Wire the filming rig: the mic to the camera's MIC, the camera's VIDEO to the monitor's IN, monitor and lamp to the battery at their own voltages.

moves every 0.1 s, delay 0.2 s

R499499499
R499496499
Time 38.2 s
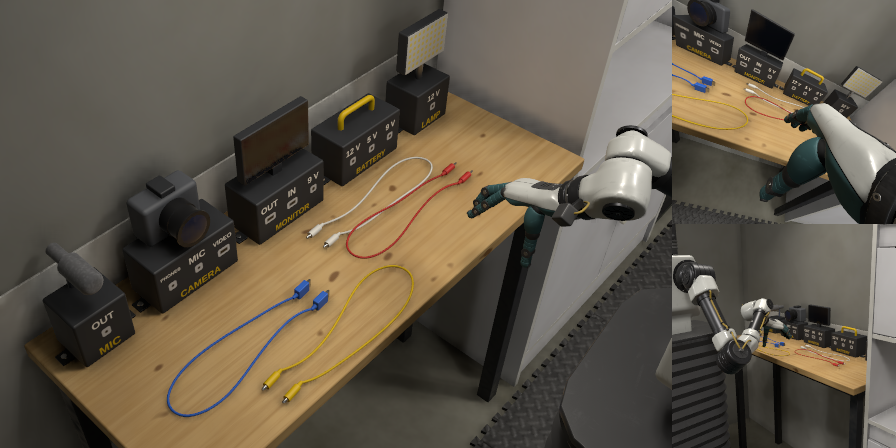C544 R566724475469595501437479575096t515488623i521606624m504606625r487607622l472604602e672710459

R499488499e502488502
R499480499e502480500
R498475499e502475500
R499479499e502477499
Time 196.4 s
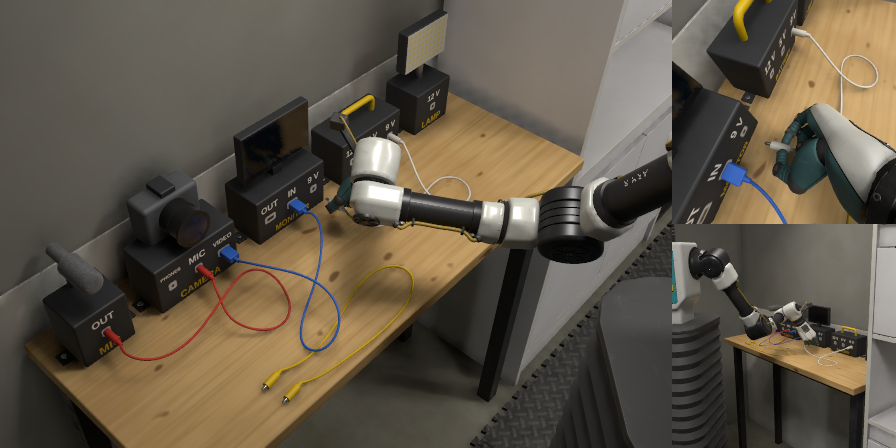C544 R500745513442581508562539568001t518534606i519556608m507545562r490543556l478542550e586704460

R501497499498504500500
R501497500
hold
hold
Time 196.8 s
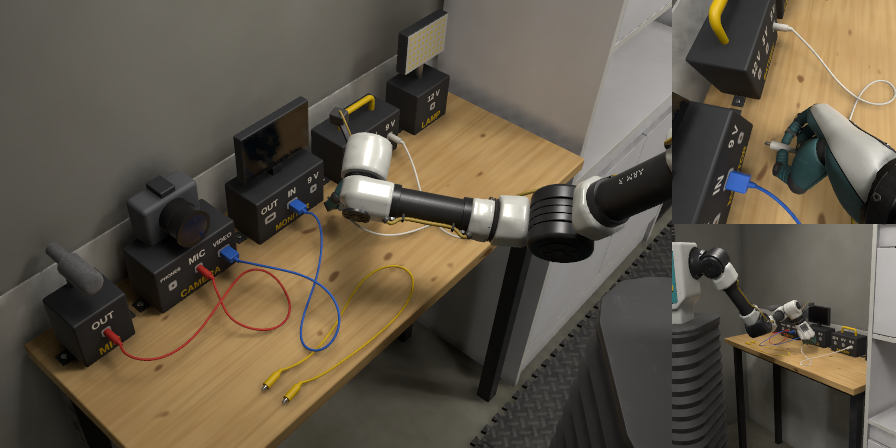C544 R500745513443581511570542557001t518534606i519556608m507545562r490543556l478542550e583702460

R496498505501497500500
R490497510501495501500
R487497512501494501500
R489497510501495501500
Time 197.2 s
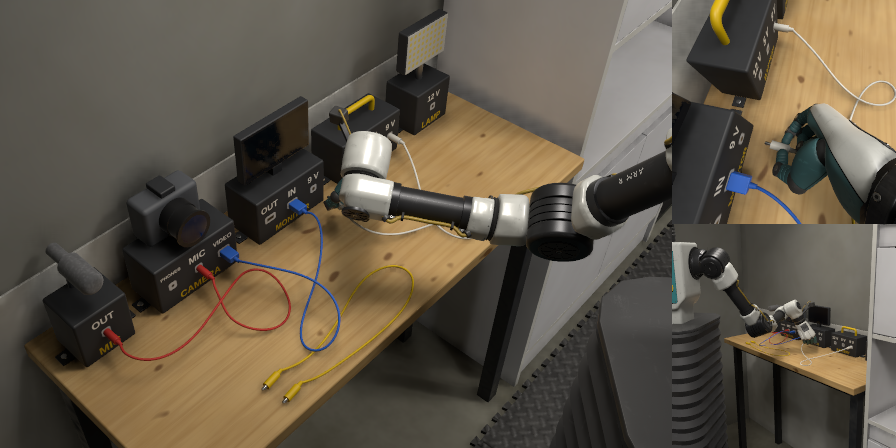C544 R500745514443581511570542558001t518534606i519556608m507545562r490543556l478542550e583702460

R493497507
R496497504500499501500
R497498502
R498498502
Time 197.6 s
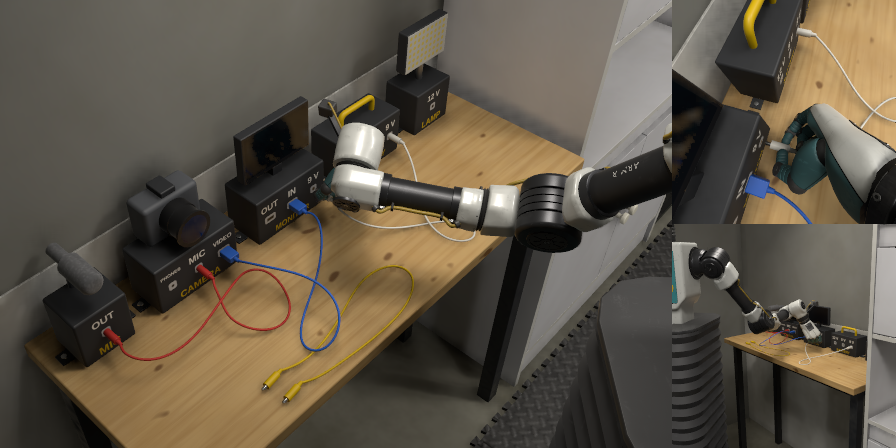C544 R495745519441580508565542563001t518534606i519556608m507545562r490543556l478542550e579699462

R498498502
R497497502
Rt501508496
Rt502509495i502492496
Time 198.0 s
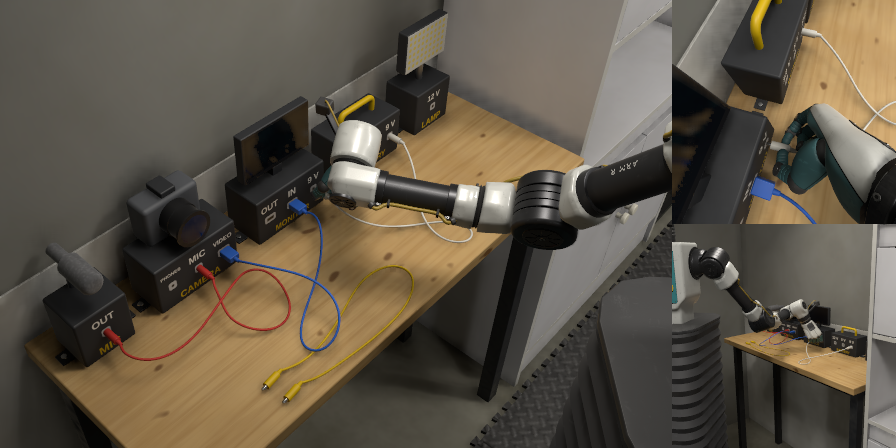C544 R493745520441580507565542563001t518534606i519556608m507545562r490543556l478542550e577698462

Rt502511494i502490495
R499498500t502512493i502489493
Rt502514492i501487492
Rt503515491i502486491
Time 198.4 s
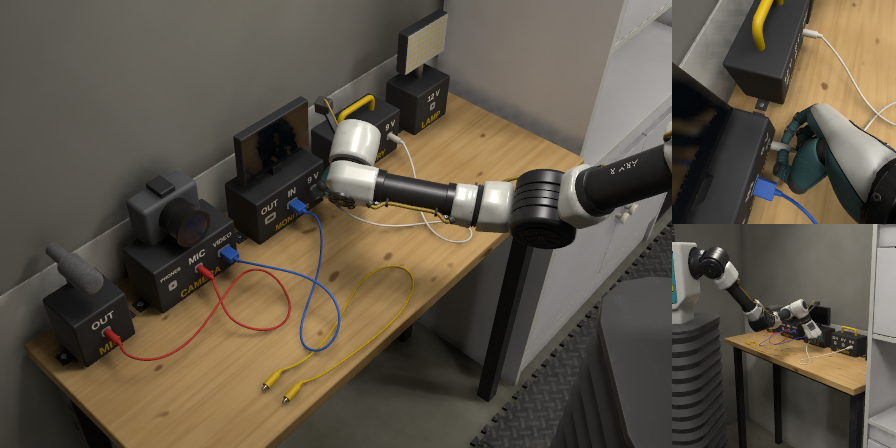C544 R493745520441580507565542563001t518535606i520556608m507545562r490543556l478542550e576697462

hold
R499498500t504521486i504481486l500500501
R498498501t504522485i505479485
R497498503t504524484i505478484
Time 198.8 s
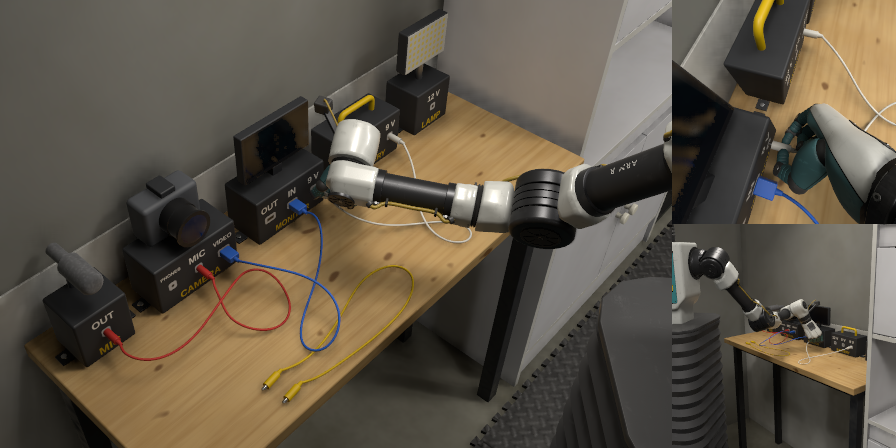C544 R493744520440580507565542564001t518535606i519556608m507545562r490543556l478542550e576697462

R496497504
R496497504
R495498504
R495498504
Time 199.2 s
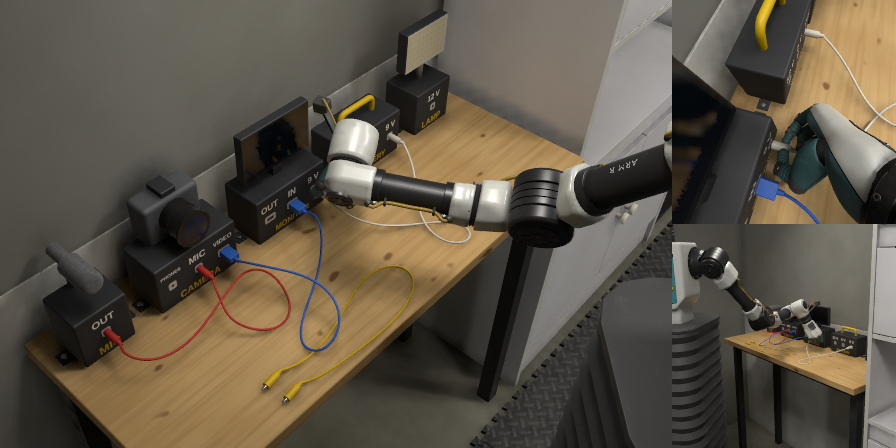C544 R492744520441580507565542563001t518535606i518556608m507545562r490543556l478542551e575697462

R495497504
R494497505
hold
Rt504523485i505477482
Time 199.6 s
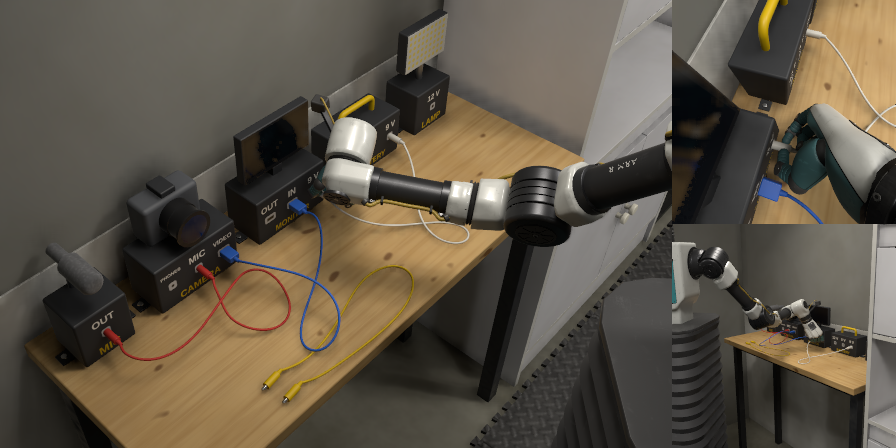C544 R492744521441580507565542563000t517535606i518556609m507545562r490543556l478542551e574696462

hold
hold
R498498502t505521487i505479484
R500498500t504519489i504480486
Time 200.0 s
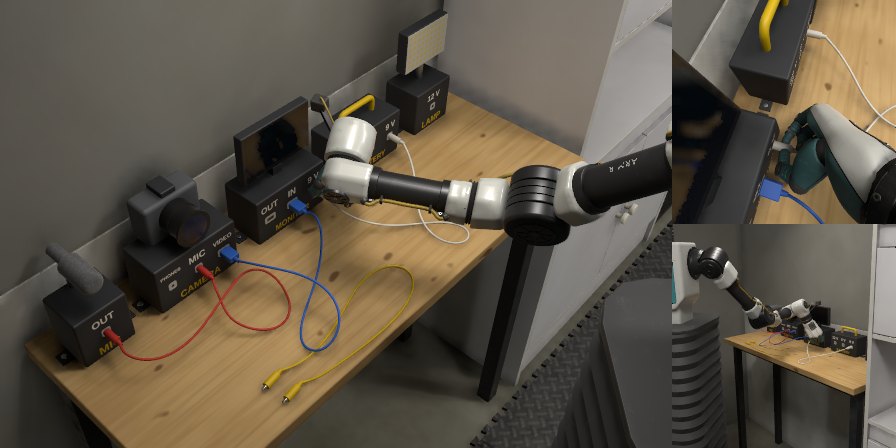C544 R491744521441580507565542563000t516536605i518557609m507545562r490543556l478542551e573695462

R502498498t504518490i504481487
R503498496t504517490i504482487
R503498496i504482488
Rt503513493i503486491l500500499
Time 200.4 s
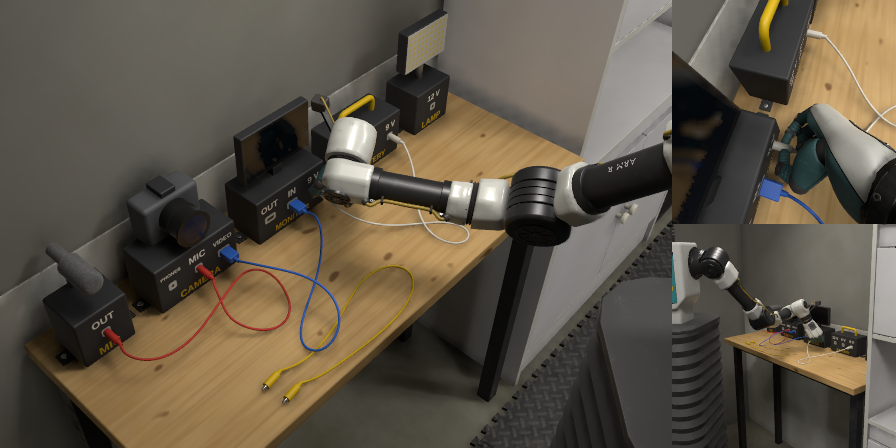C544 R491744521440580507565542563000t516535606i519556609m507545562r490543556l478542551e575696462

Rt502513493
Rt502515491i503485490
Rt502516490i504484489l501500500
R501497499
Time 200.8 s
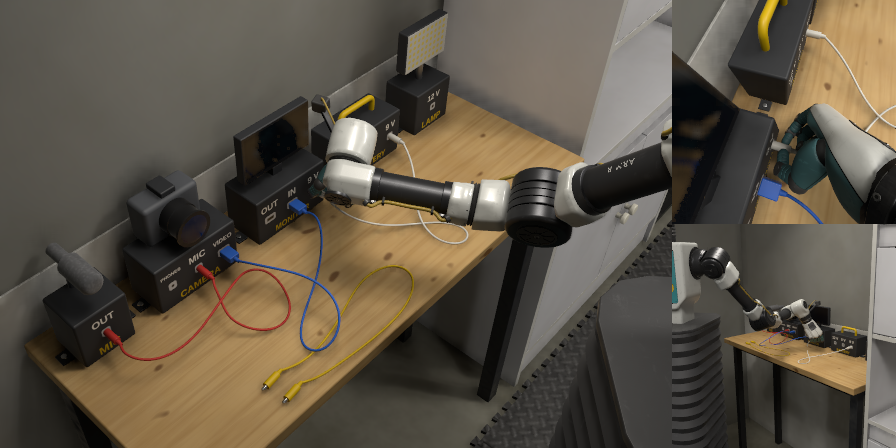C544 R492744521440580507565542564001t517535606i518556609m507545562r490543556l477542550e575697462

hold
hold
hold
R501498499
hold
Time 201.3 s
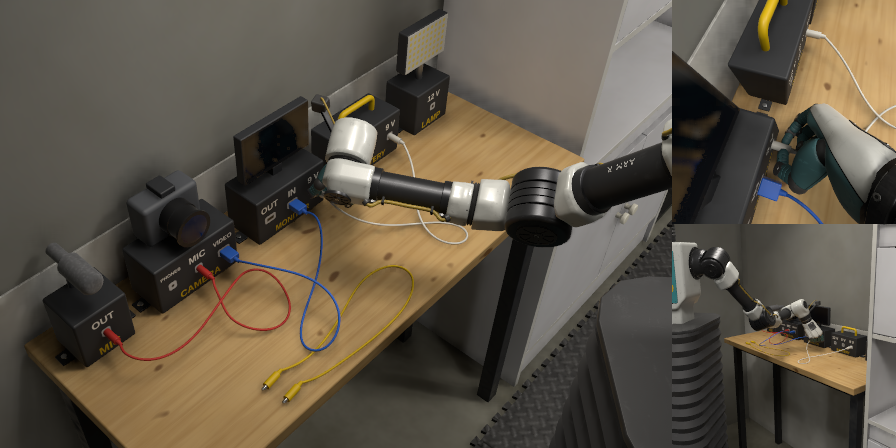C544 R492744521441580507565542563001t517535606i518556609m507545562r490543556l478542550e575696462

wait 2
Rt501515492i503486491
Rt500507496i501493496
Rt500499500i500501500
Rt500497500i500502500
Rt500495501i499504500
Rt500491501i499510499m500499504r500499502l500499501
Rt500495500i499510499m500499506r500498506l501498505
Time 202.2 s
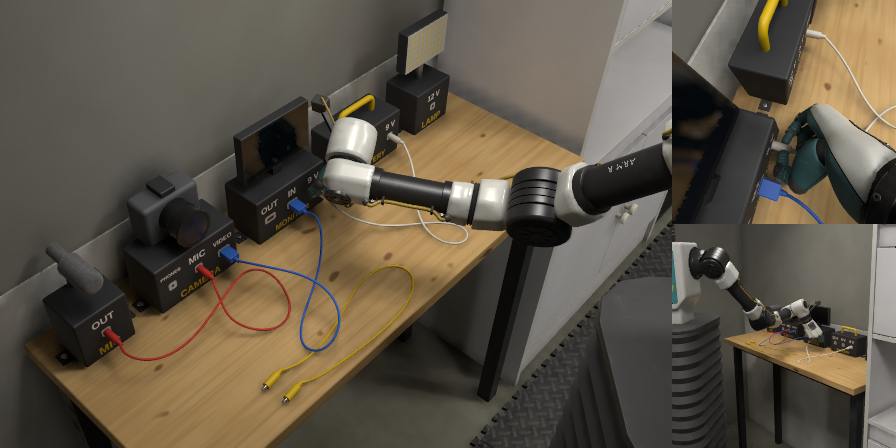C544 R492744521440580507565542563004t517533606i518558609m507545562r490543556l478542550e575696462

Rt500499499i499505499m500500506r500498504l500498504
Rm500500506r500498506l501498506
Ri500499500m500499505r500499505
Ri500499500m500499504r500499505l501500504
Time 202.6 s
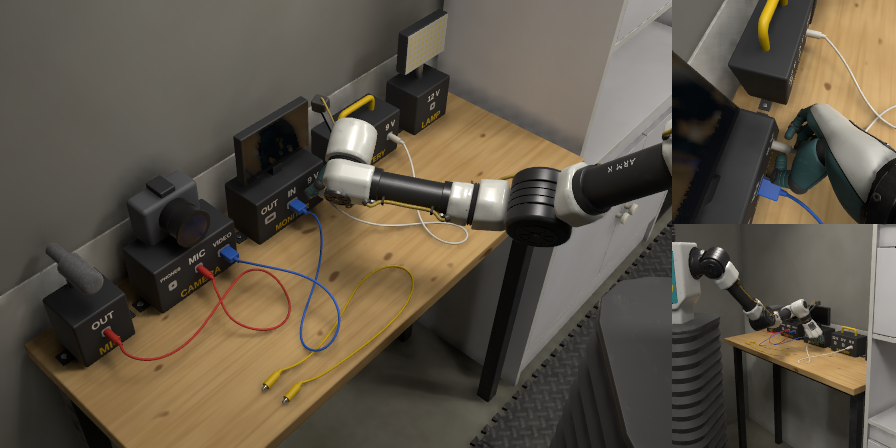C544 R492744521441580507565542563013t517527606i517567608m507545569r490541560l478540555e575696462

R504493499r500500502l500500502
R508486499m500500502r500500501
R512480499
R514477498
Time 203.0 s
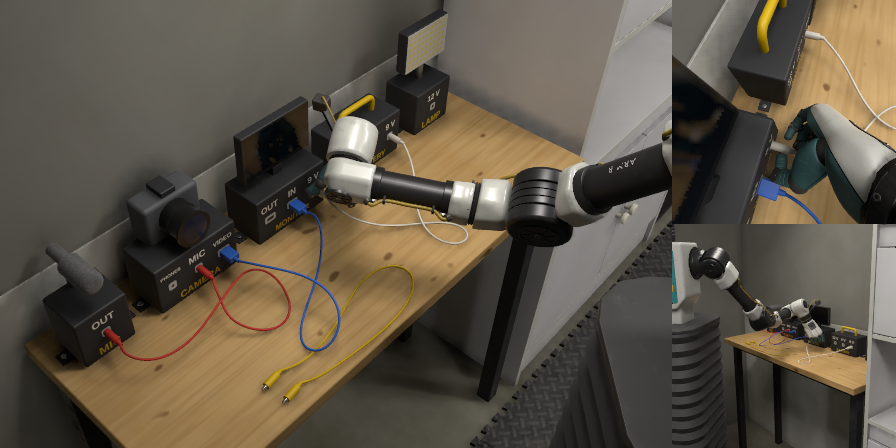C544 R493743521441580507565542563012t517528606i517566608m507543573r490540566l479539559e576697462

R517477494
R520476490
R520478488
R518481489
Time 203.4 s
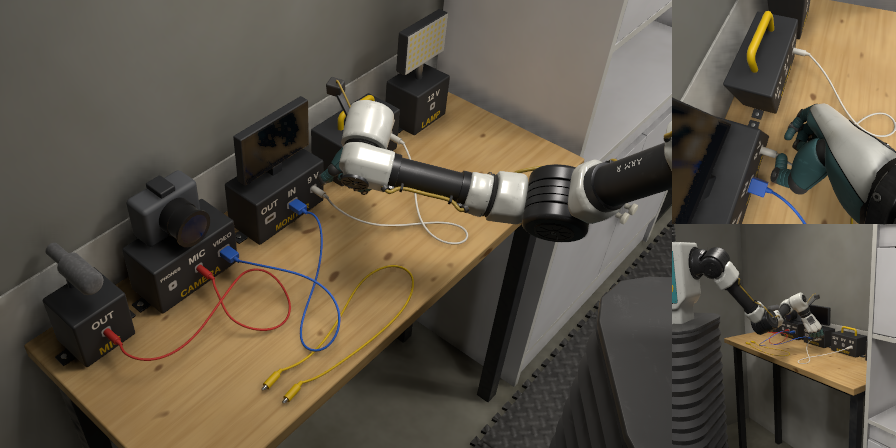C544 R499734520440580507565542563011t517528606i517566608m507543574r490540566l478539559e583698466

R512488492
hold
hold
hold
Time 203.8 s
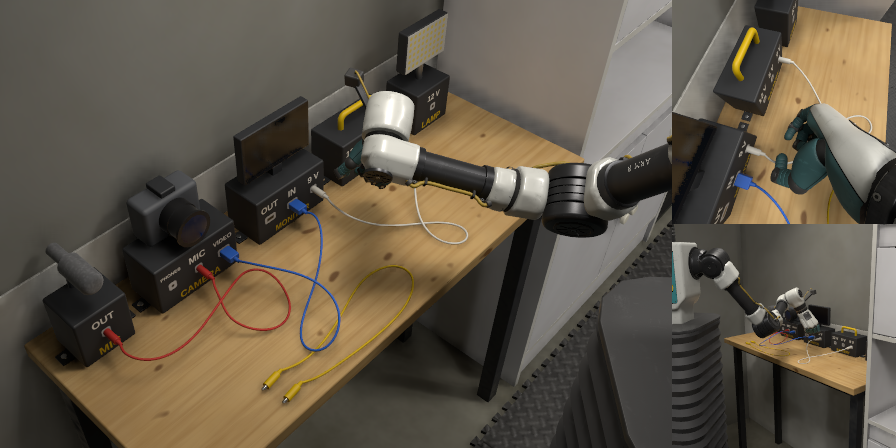C544 R505728516440580507565542564011t517528606i517566608m507543574r490540566l478539559e590700470

hold
B497499503
B492496511
B485491521
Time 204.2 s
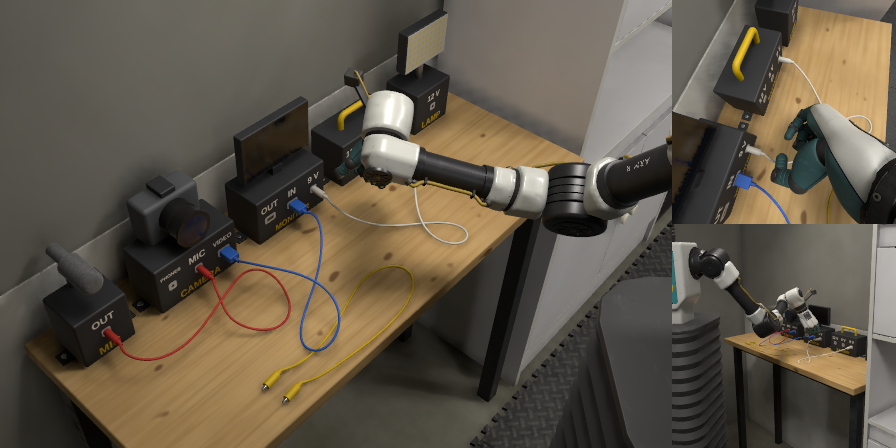C544 R505728516441580507565542563011t517528606i517566608m507543574r490540566l478539559e591700470

B477487530
B470484537
B465481545
B462478550
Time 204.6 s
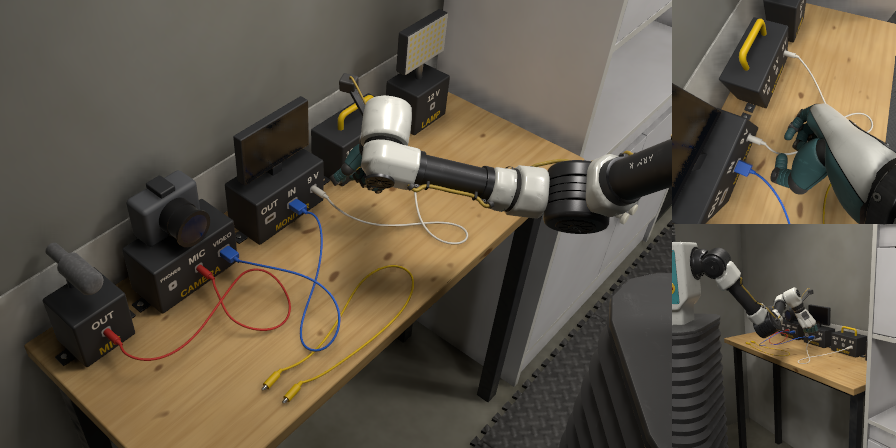C544 R503728511440580503560542568011t517528606i517566608m507543574r490540566l478539559e592700472

B460476554
B458476556
B459476555
B460476554
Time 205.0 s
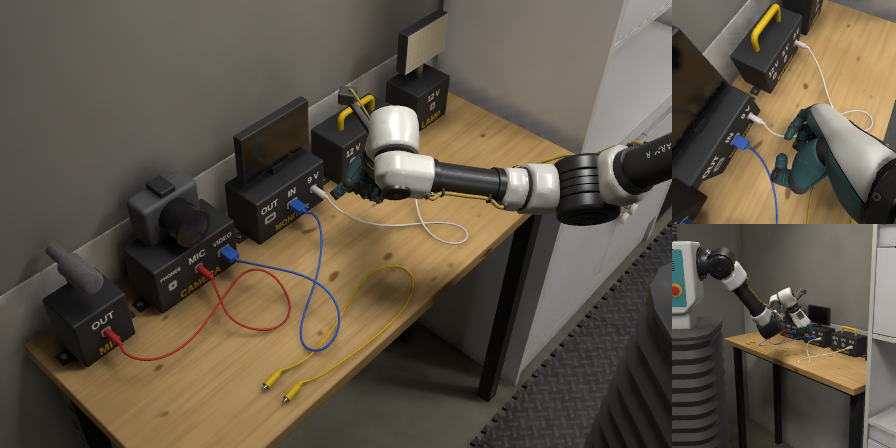C544 R502728502440580494549542576011t517528606i517566608m507543574r490540566l478539559e595700476

B462478551
B466481545
B471483538
B477487530
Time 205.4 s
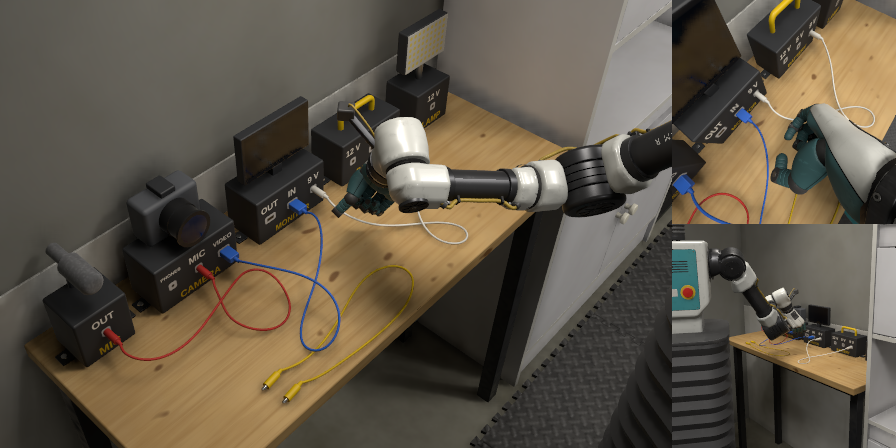C544 R502728492442580484536542583011t517528606i517566608m507543574r490540566l478539559e598700481

B484491522
B492495512
hold
hold
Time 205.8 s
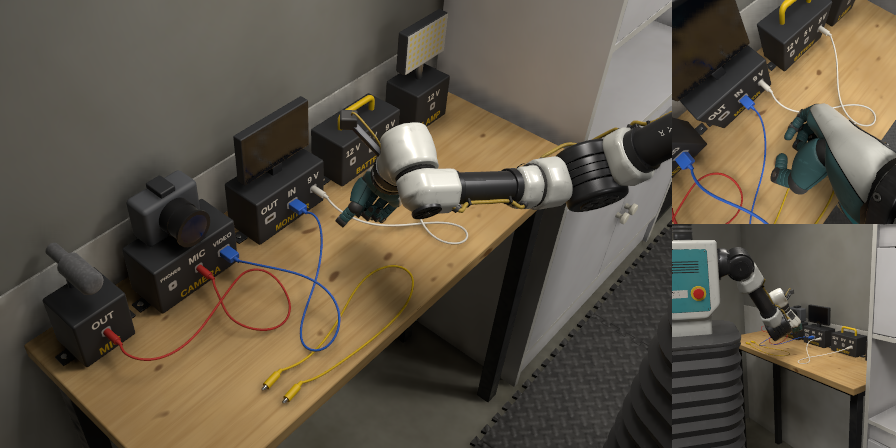C544 R502728487444580479528543586011t517528606i517566608m507543574r490540566l478539559e599700484

hold
hold
hold
R500498495501496501500
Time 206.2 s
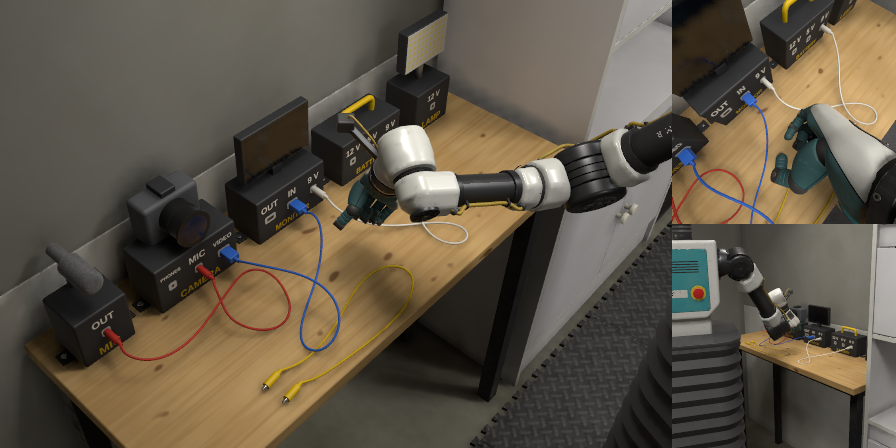C544 R501728486444580479528542586011t517528606i517566608m507543574r490540566l478539559e599700484

R499499487503492501500
R497500479504489501500
R495499475505486502500
R494500473506484503500
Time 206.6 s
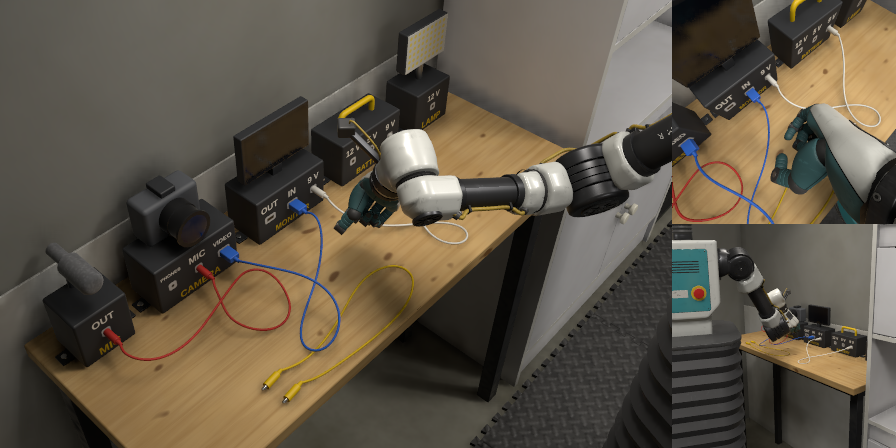C544 R501728483445580477521540589011t517528606i517566608m507543574r490540566l478539559e599701482

R495500472506483503500
R495500473506483502500
R495500473506484502500
R495501473506484503500
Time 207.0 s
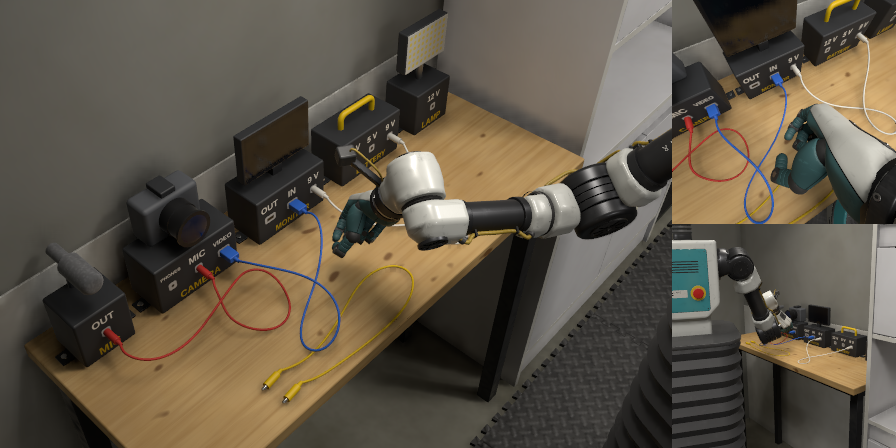C544 R498729471449581471498533594011t517528606i517566608m507543574r490540566l478539559e601704474

R495501472506483503500
R495500472506483502500
R494500472506483502500
R494500473505484503500
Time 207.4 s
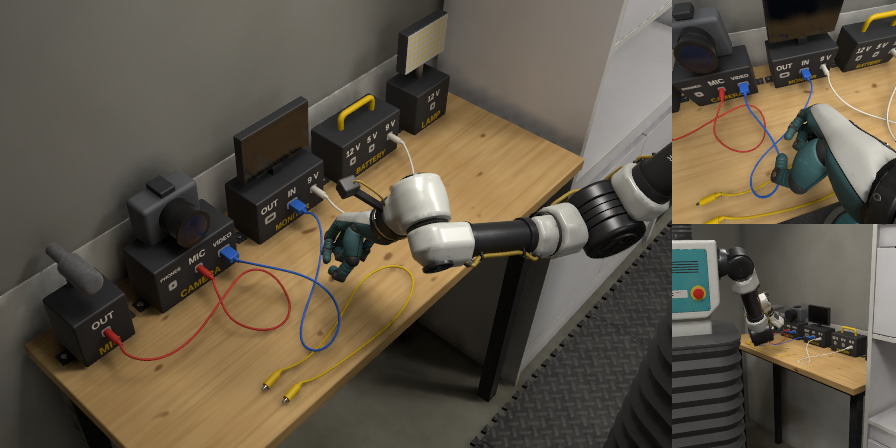C544 R496730459454582466473524593011t517528606i517566608m507543574r490540566l478539559e602706467

R495500473505484503500
R495500473506484502500
R495499472506483503500
R495500472506483503500
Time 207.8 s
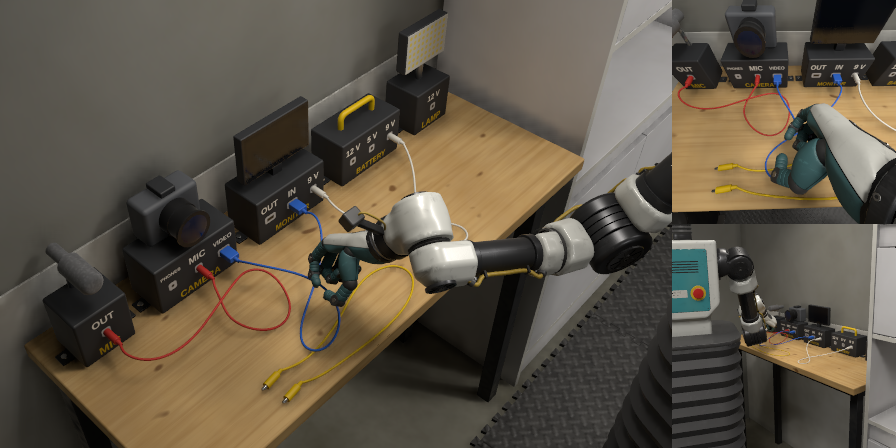C544 R493731447460584462450515586011t517528606i517566608m507543574r490540566l478539559e602707460

R495500472506484502500
R494499473505484502500
R495502473505484502500
R496514477505487502500
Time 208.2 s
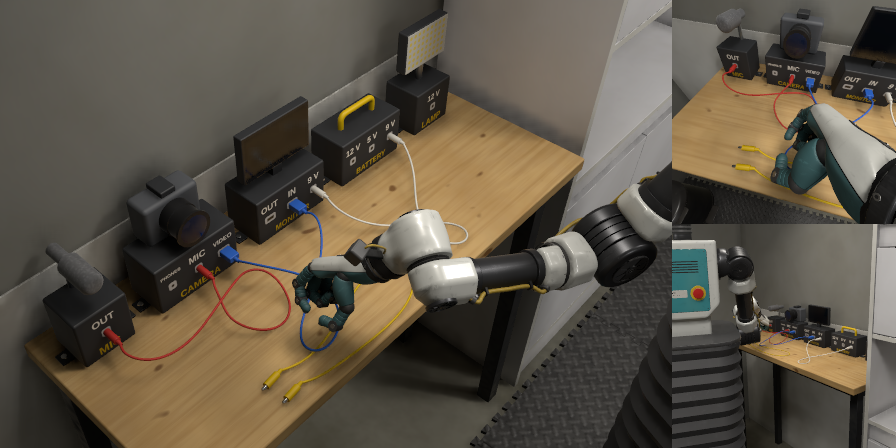C544 R491732435467586461430506572011t517528606i517566608m507543574r490540566l478539559e602707453

R497526482503490502500
R498527490
R499521495
R500511498500500500500
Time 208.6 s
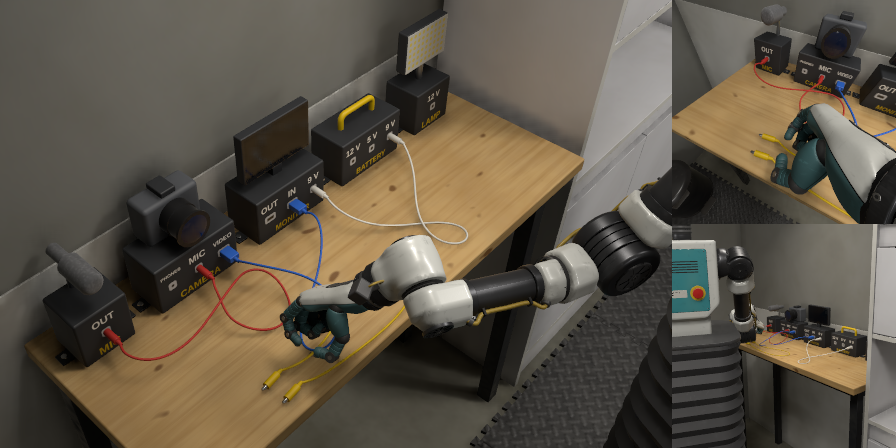C544 R489740426472588460419500558011t517528606i517566608m507543574r490540566l478539559e601706448

hold
hold
hold
hold
hold
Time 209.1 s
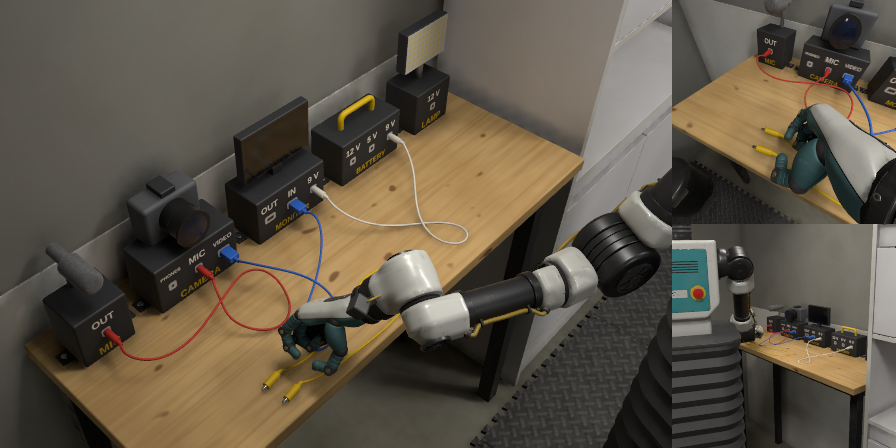C544 R488744426472587460418500558011t517528606i517566608m507543574r490540566l478539559e601706447

R498504495500506501500t500499501
R495510489500511501500
R493515486500512500500
R493516487501510500500
R496514492
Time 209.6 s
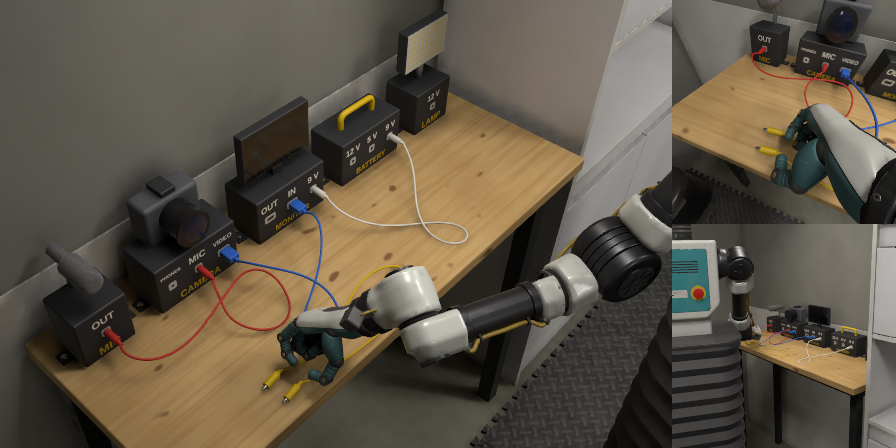C544 R486748423468587463425500566012t517527607i517566608m507543574r490540566l478539559e600704444

R499511495
R501509498
R502507498
R502503498
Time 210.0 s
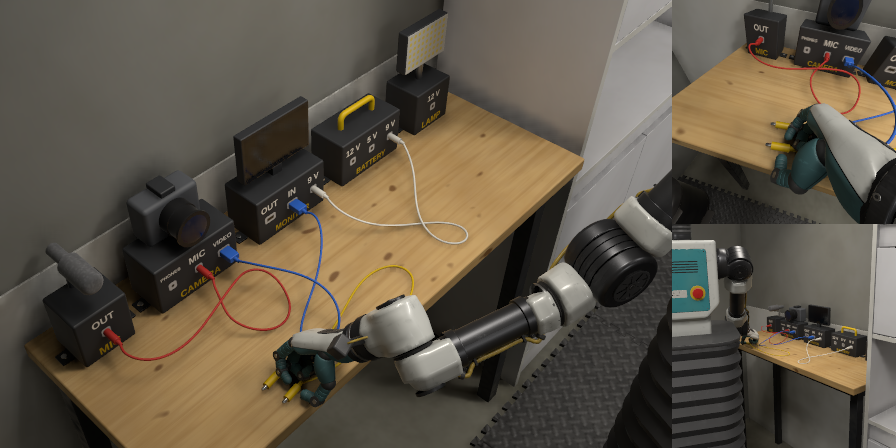C544 R484754420466588466429499571012t517527607i517566608m507543574r490540566l478539559e596700439

R502501499
hold
hold
Rm499500500
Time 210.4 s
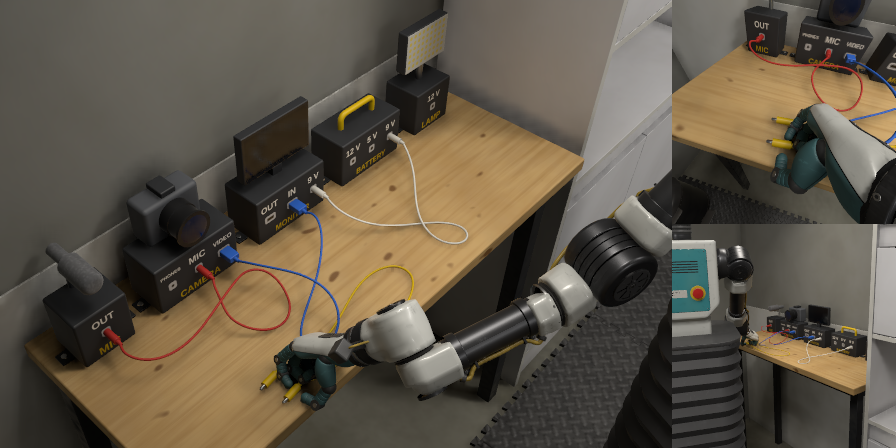C544 R484756420465587466429499571011t517528606i517566608m507543574r490540566l478539559e595700438

R502500500500501500500t500504500i500495500
hold
Ri501495500
Rt500503500i501495500
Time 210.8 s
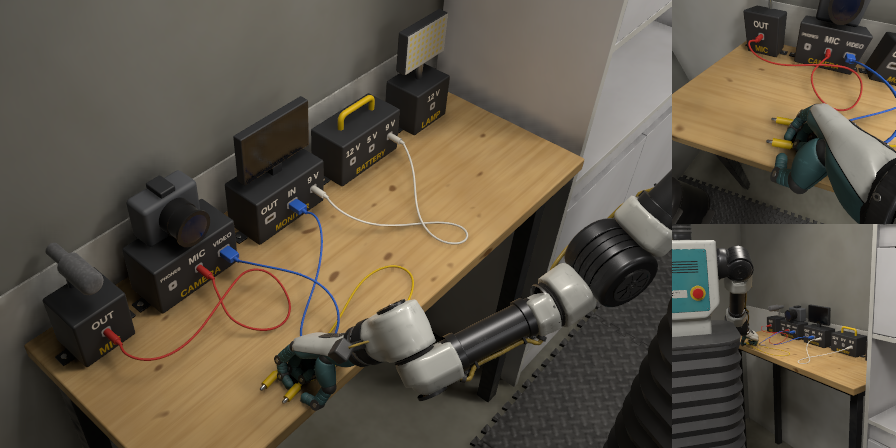C544 R484756420465587466430500571009t517530606i518564608m506543574r490540566l478539559e595700438

Ri501495500
Rt500498501i500495500
Rt500498500i500499499
Rt500504498i500495497m501500499r500500499l501500499
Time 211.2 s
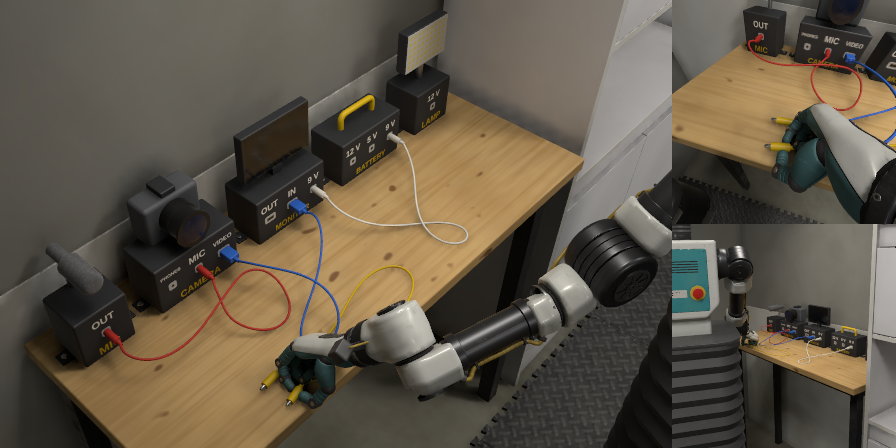C544 R484756420465587466430500571003t518533606i519559608m506543574r490540566l478539559e595700438

Rt501511495i502491494m501500497r500500497l501500497
Rt501514494i503488493m500500497
R501499500m500500497r500500497l501500497
Rt500513494i502487494m500500497r500500497l501501497
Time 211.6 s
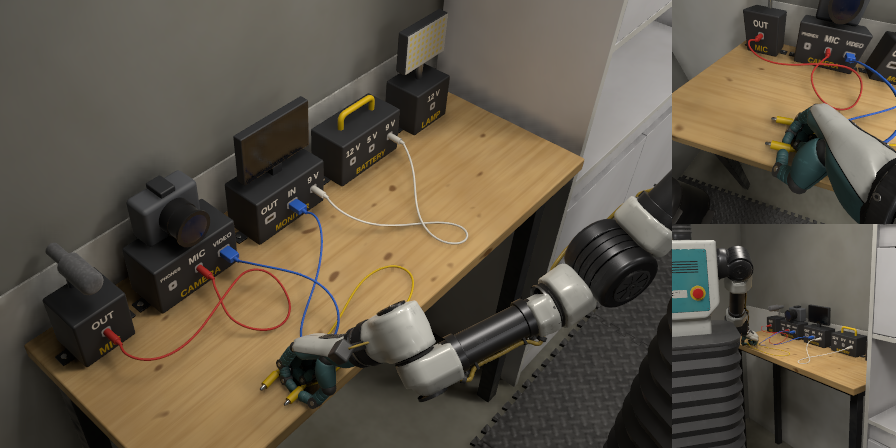C544 R485756420465587466430500571001t519534605i519556606m507543572r490540564l479539557e595700438

Rm500500497
R501500500t500513493i502487493m500500497r500500497l500500498
Rm500500497l500500498
Rm500500497r500501497
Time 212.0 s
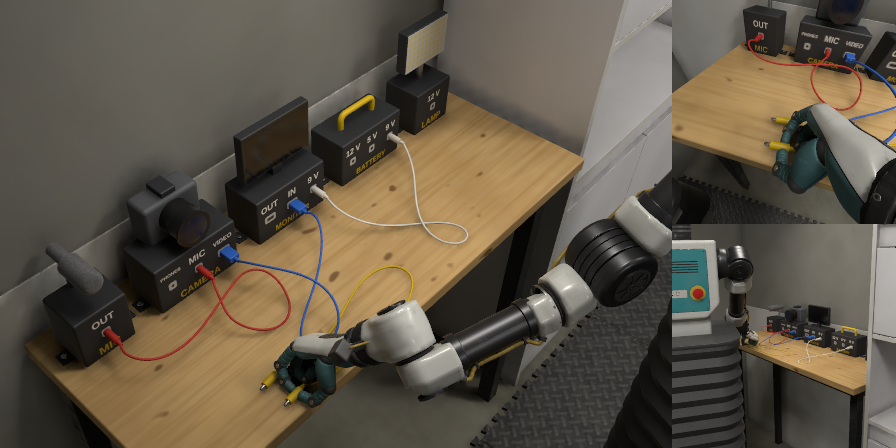C544 R485756420465587466430500571000t519534606i521556608m506543568r490540561l479540554e595700438

hold
Rm500501498l500501499
hold
R502495500t501514492i503487492m500501498r499501499
R502485501
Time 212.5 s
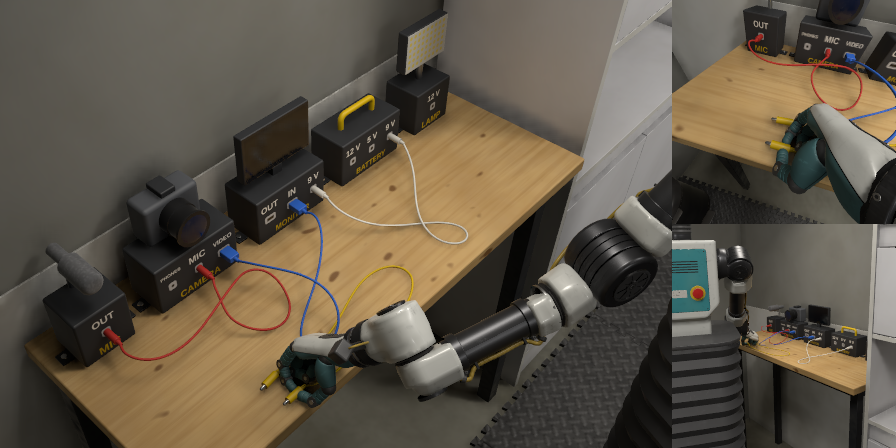C544 R484756420465587466430500571000t518535606i519556607m506544564r490541557l479540552e595700438

R502471503500499500500t501512493i503488493m500501499l500501499
R503459507t500507496i502492496r500501499
R508456516500498500500t500505497i501494497l500501499
R513459526500498500500t500506496r500501499
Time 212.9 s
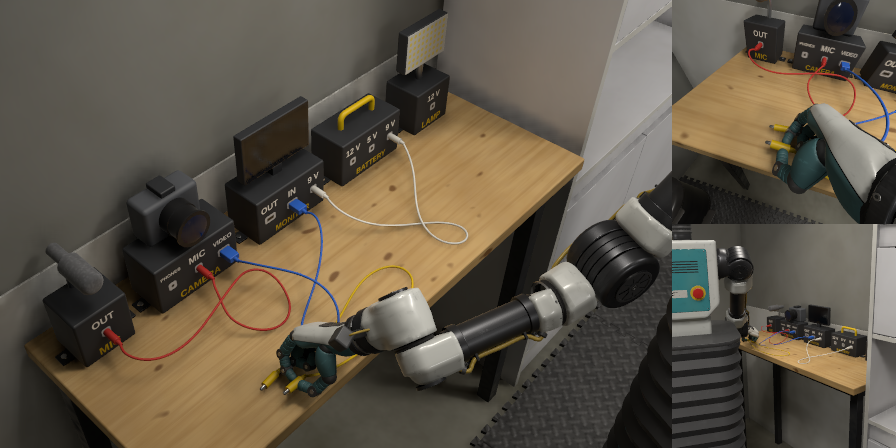C544 R485748421466588466429500571001t519535606i519556607m506545563r490542557l478541551e597701439

R518470536500497500500t500508495i501492495
R521479543500497500500t500510495i502491495
R522487546500497500500t500511494i502489494
R522489547500497500500t501513493i503488493
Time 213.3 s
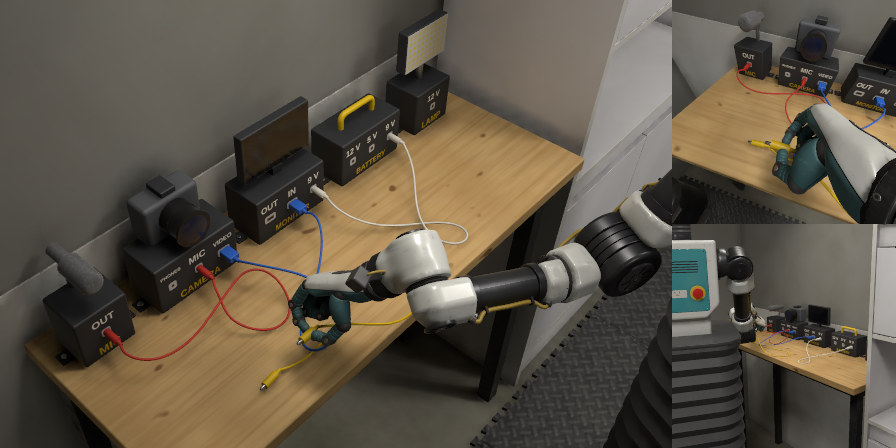C544 R491733433467587465427500568001t518534606i519556607m506545563r490543556l478542551e602706448

R522491547t500509495i501492495r500501500
R520492548500499500500t500506497i501495497
R517494549
R514496550
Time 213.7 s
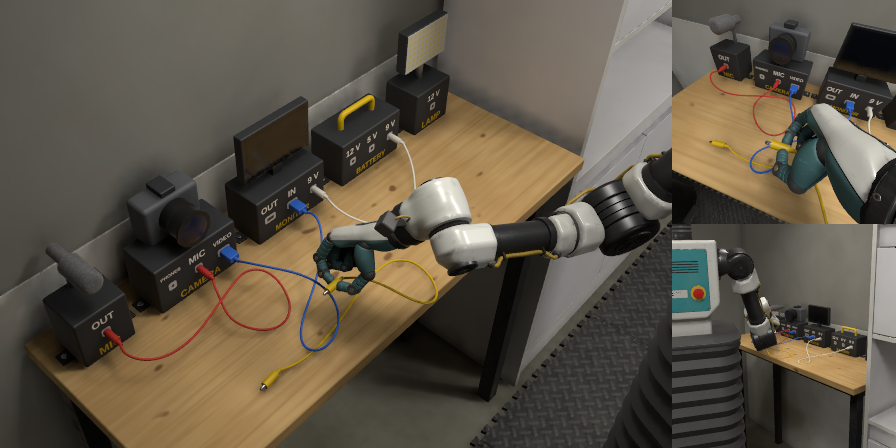C544 R500730454468587463425500566001t518534606i519556608m506545563r490543556l478542551e609709471

R512498550500501500500i501494497
R512499550500502500500
R513499550500505499500
R515500549499509499500
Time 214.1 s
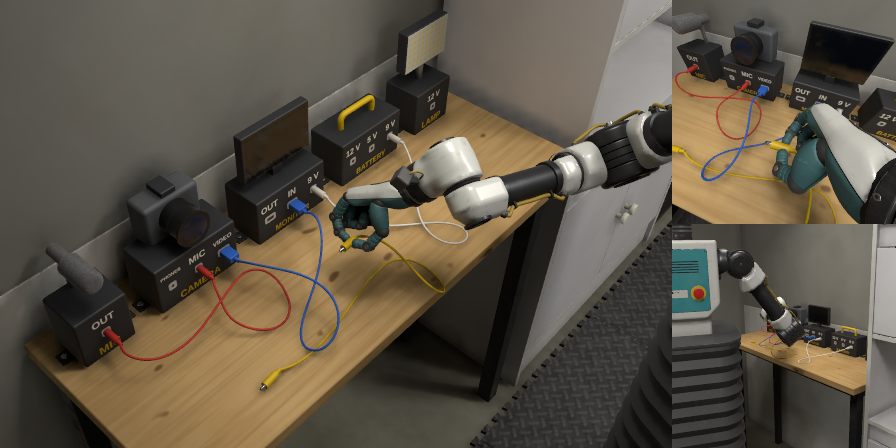C544 R505729476468587464425500566001t518534606i519556607m506545563r490543556l478542551e616701499

R515501544499513500500
R514502536499516499500
R512502530499518499500
R512503528499518499500
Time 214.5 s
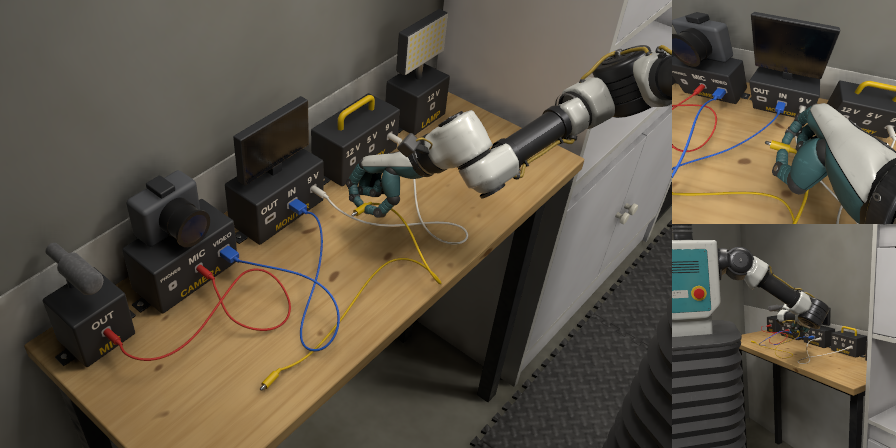C544 R511730497463587468436501577001t518534606i519556607m506545563r490543556l478542551e620681522

R512504528499518499500
R511503526499518499500
R510503523499519499500
R510504518498519499500
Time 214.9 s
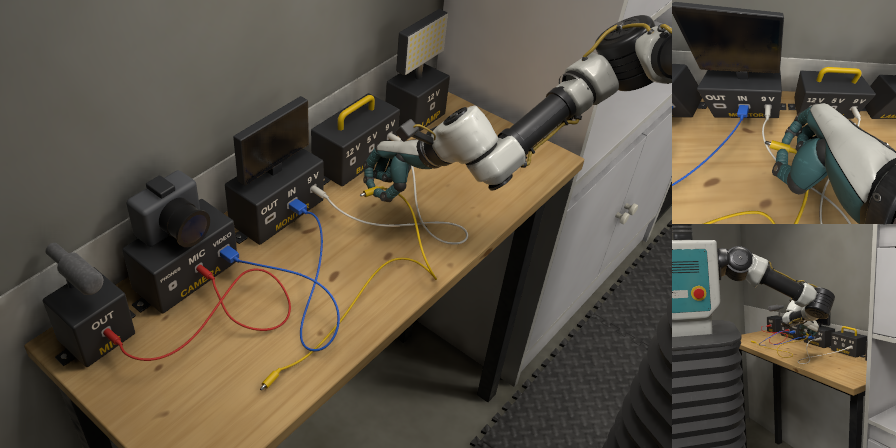C544 R516732510457587477459504591001t518534606i519556607m506545563r490543556l478542551e620672528

R508504514498518499500
R506503511499518500500
R506504509499518500500
R506504509498518500500
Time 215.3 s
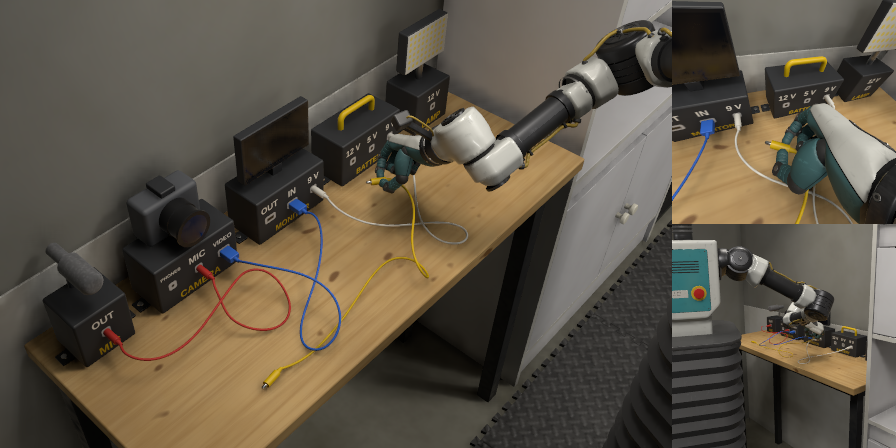C544 R520734518453587487485507599001t518534606i519556607m506545563r490543556l478542551e621673528

R505504509498518500500
R505504509499518500500
R505504508499519500500
R505504508499518500500
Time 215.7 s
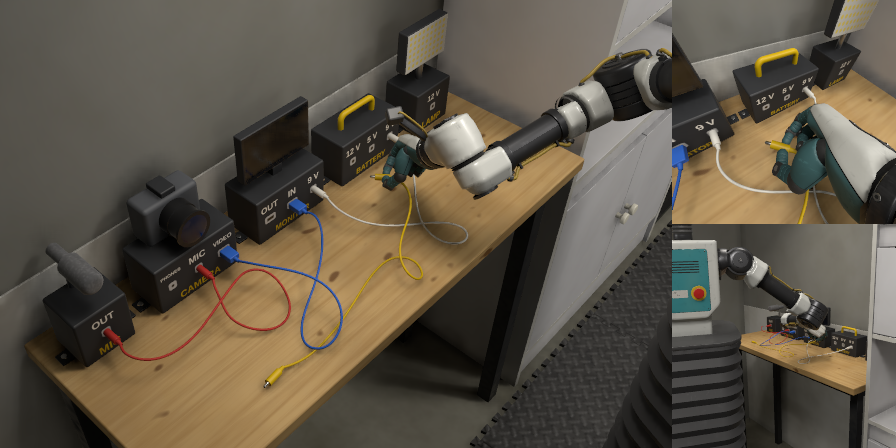C544 R522736523450587498512510599001t518534606i519556607m506545563r490543556l478542551e620682522

R503505508499518500500
R500505509499519501500
R497506509499519501500
R495507508499518501500
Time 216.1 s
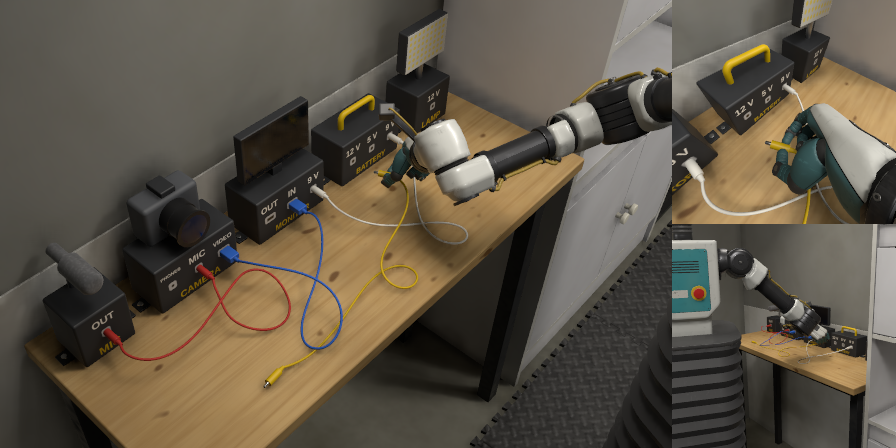C544 R524739527451587510539512592001t518534606i519556607m506545563r490543556l478542551e617690514

R493508508500518501500
R492508508500517501500
R493507506500515501500t499507496
R495504505500511500500t499506496
